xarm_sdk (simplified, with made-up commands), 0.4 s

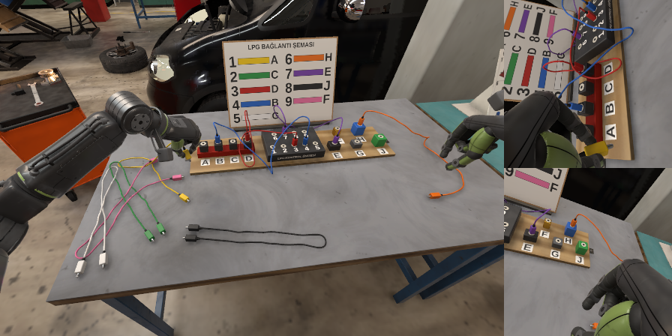R 494 -395 1037, 3 17 -98, 98 -17 0, 12, tips 15 28 124, 15 66 125, 6 44 74, -10 40 66, -21 39 60. L 578 221 946, 24 22 -95, -67 75 1, 2, tips 16 -34 125, 16 -57 126, 7 -44 63, -10 -42 56, -22 -42 51. Base. Head 4 45. Camera 103 4 1376, 70 5 -71, 7 -100 0
right.set_servo_cartesian([493.7, -395.1, 1037.2, 179.8, -10.0, 80.0])
right.set_gripper_position(104)
right.move_thumb(14.8, 27.8, 124.1)
right.move_index(15.1, 65.6, 125.3)
right.move_middle(6.2, 43.6, 74.4)
right.move_ring(-10.0, 40.0, 66.1)
right.move_little(-21.3, 38.7, 59.5)
left.set_servo_cartesian([578.3, 220.7, 946.4, 179.5, 19.0, -138.3])
left.set_gripper_position(18)
left.move_thumb(15.9, -33.7, 124.9)
left.move_index(15.8, -57.2, 126.1)
left.move_middle(6.7, -44.3, 63.0)
left.move_ring(-10.4, -42.1, 56.0)
left.move_little(-21.8, -41.5, 50.9)
base.move(0.0, 0.0, 0.0)
head.move(3.8, 45.3)

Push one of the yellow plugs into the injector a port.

right.set_servo_cartesian([493.8, -395.0, 1037.3, 179.8, -10.0, 80.0])
right.set_gripper_position(102)
right.move_thumb(14.7, 27.9, 124.1)
right.move_index(14.4, 66.1, 124.8)
right.move_middle(6.1, 43.6, 74.6)
right.move_ring(-10.1, 40.8, 65.8)
right.move_little(-21.1, 38.6, 59.5)
left.set_servo_cartesian([618.0, 207.9, 958.4, 179.3, 33.9, -143.1])
left.set_gripper_position(0)
left.move_thumb(17.7, -50.6, 119.0)
left.move_index(18.8, -41.5, 120.2)
left.move_middle(6.7, -44.4, 62.9)
left.move_ring(-10.1, -41.7, 56.4)
left.move_little(-21.0, -40.7, 51.5)
base.move(0.1, -0.2, 0.0)
head.move(3.7, 45.3)
